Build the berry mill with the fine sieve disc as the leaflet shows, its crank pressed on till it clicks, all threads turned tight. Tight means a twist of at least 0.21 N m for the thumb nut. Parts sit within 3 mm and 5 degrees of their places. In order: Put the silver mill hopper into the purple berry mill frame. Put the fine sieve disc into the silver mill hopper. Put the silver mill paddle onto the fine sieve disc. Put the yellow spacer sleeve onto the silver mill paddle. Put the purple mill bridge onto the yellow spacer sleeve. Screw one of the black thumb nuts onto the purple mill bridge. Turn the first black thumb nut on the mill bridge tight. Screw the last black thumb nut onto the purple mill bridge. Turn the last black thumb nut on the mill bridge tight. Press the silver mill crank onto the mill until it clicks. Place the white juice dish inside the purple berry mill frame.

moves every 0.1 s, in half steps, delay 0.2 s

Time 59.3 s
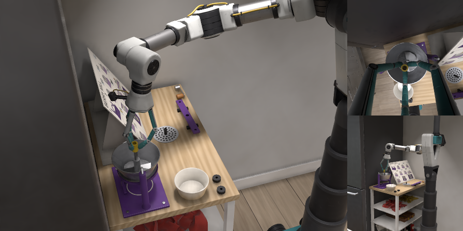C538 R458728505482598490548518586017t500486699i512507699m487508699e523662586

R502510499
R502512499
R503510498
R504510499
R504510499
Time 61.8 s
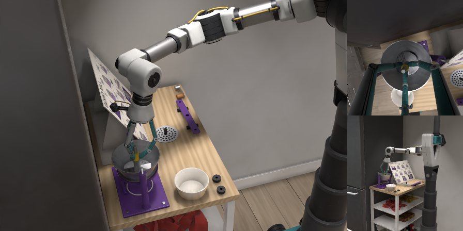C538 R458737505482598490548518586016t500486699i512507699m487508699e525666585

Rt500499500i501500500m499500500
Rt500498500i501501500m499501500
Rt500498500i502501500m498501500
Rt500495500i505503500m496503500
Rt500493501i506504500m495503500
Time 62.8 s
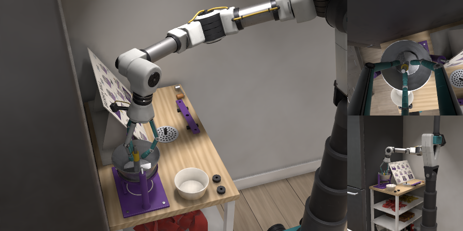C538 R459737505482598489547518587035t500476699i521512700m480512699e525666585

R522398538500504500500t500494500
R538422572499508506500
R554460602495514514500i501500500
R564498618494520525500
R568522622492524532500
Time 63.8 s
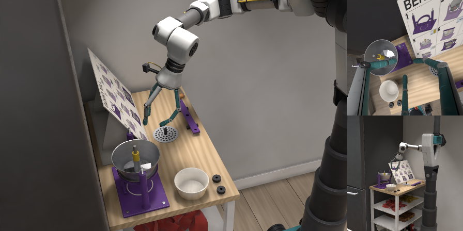C538 R476727541455589491558537572056t500466699i530517700m470517699e544660628

R559552614495534497500
R559552614497534492500
R556552614496534488500
R551548607496532478500
R544546598495528468500
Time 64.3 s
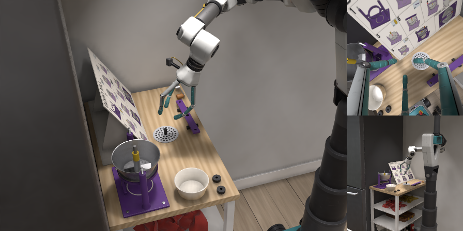C538 R487737563454589498573539556056t500466699i530517700m470517699e559655644

R535542587496524460500
R530540578495520455500
R529544576495518455500
R530552581494518457500
R532562577494516464500
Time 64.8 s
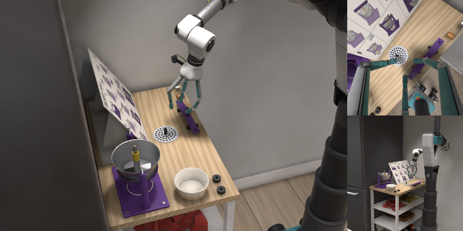C538 R498749585481598502591517538056t500466699i530517700m470517699e565650649

R529568566497512474500
R523558546499508486500
R514538525
R506516508
hold
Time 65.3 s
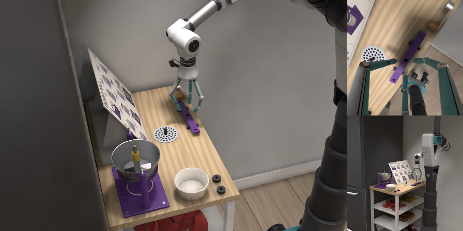C538 R504762598500600500595500530056t500466699i530517700m470517699e567652650

hold
hold
R503516498
R503536498
R503548498
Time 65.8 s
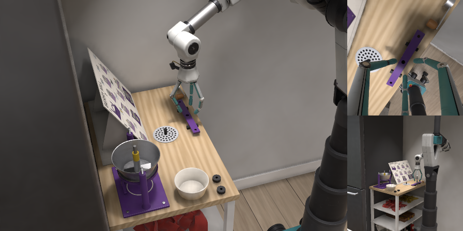C538 R504763598500600500595500530056t500466699i530517700m470517699e567652649

R502542499
R502526499
hold
hold
hold
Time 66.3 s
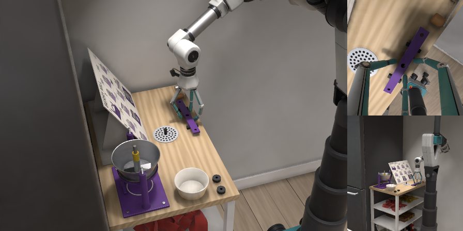C538 R504771598500600500595500530056t500466699i530517700m470517699e565656648

R502498499t500502500i497499500m502499500
Rt500508500i493496500m507496500
Rt500511500i490494500m510494500
Rt500503499i496497499m504498499
Rt500507498i490494497m510494498
Rt500512497i485491495m514491496
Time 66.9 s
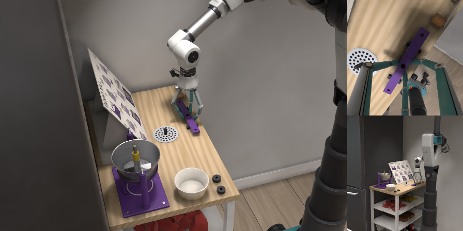C538 R504771598500600500595500530039t500473699i522513699m478513699e565656648

R502492496t500514497i484490495m515491495
R500462490t500515496i489490496m511491496
R493428478t500517496i494490498m506490498
R483404455t500516496i496489498m503490498
R474400431t500515496i496488497m503489498
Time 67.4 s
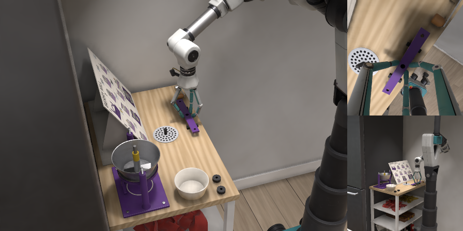C538 R503767597500600500595500530026t500475699i512511697m488511697e566655648

R464406409t500514496i497487497
R458416401i498487497m502489498e444520455
R455424393e436524444
R453430392500502500500e432522436
R454436389i490492496m508492496e428520427
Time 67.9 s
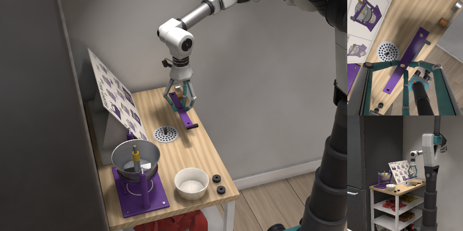C538 R495748580500600500595500530026t500474699i513510697m487510697e557657642

R452438387e428520421
R453442385
R451444386i494490497
R453446385500502500500
R453446385
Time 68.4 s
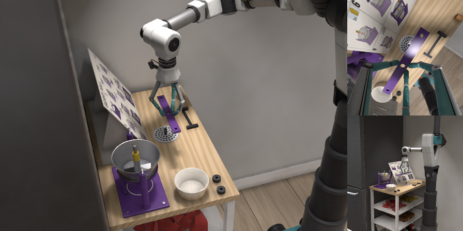C538 R483735554500600500596500529024t500475699i510511697m489510697e541661624

R452448383
R450450384500502503500i496489497m505491497
R452452383
R450454381
R450462381i493492496m507492497
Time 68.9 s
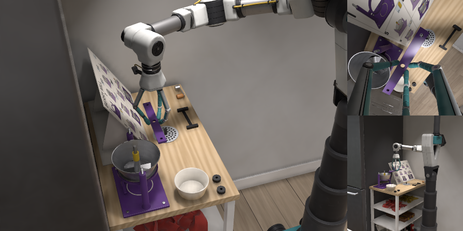C538 R471725529500600500596500527024t500475699i510510697m489510696e528660601

R450470381
R458492398
R467508419
R482516451i495491497
R492510476
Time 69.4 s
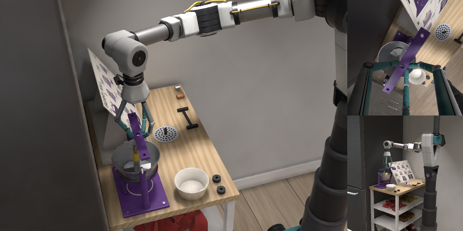C538 R462722509500600500596500528023t500475699i509511696m490510696e520656576

hold
hold
hold
hold
hold
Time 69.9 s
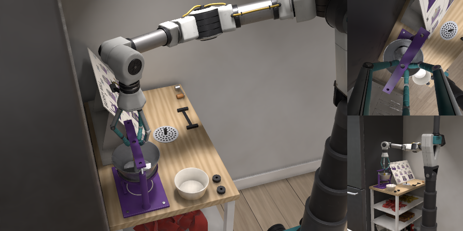C538 R460723506500600500596500528023t500475699i509511696m490510696e520656573

Ri496490498m505491498
R504498499
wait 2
R504496499
Rt500514497i497491498m503492498
Rt500513497i498491498m502493498
Ri498492498
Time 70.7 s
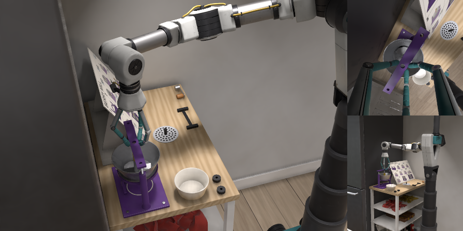C538 R460724506500600500596501527023t500475699i510510697m490510697e520657573

Rt500512498i499493499m501494499
R504500499498500501500t500511498i498494499m501495499
R506504501497500502500
R506508501t500510497i500495499m500496499
R504508502t500508498i502496500m497497500
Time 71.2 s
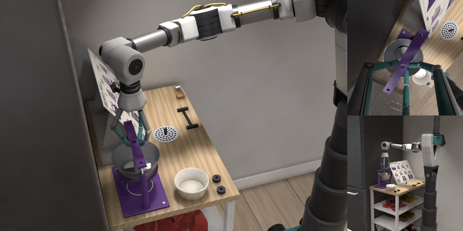C538 R461724506499600499596501528024t500475699i510511697m489511697e520657574

R504508499t500506498i503497500m496498500
R503510498m497497500
R503510498t500508498i500495499m500495499
R503512498t500512497i494492497m506492497
R504510499t500514496i492491496m509491496
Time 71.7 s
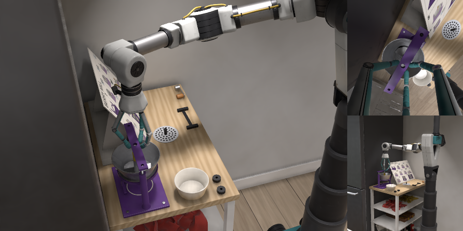C538 R461727506499600498596502527027t500475699i512511697m487512697e521659575

R504510499t500515496m508491497
R504510499
R503510500m505492498
R504512499
R503510498t500514497i495492498m503492499
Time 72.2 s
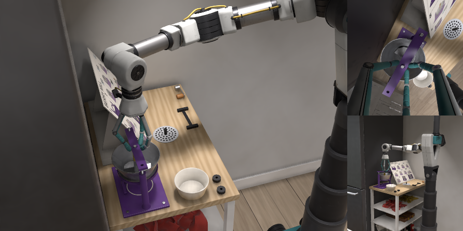C538 R461730506499600498596502527023t500475699i510511696m491511696e521660575

R503496498
Rt500513497i496492498m501492499
hold
hold
hold
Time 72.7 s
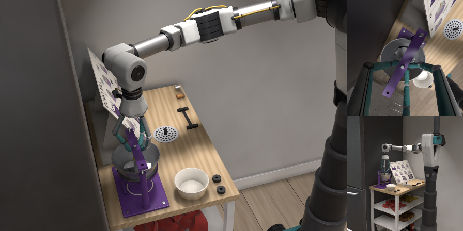C538 R461730506499600498596502527023t500475699i510511697m491511697e521660574

hold
R505496496505500503500t500510498i499493499m498493500
R505496493517502512500t500509498i501494500m496494500
R505498491522504516500i502494500m496494500
R504502492t500508498i502495500m495495500
R505504496509502505500i504495500
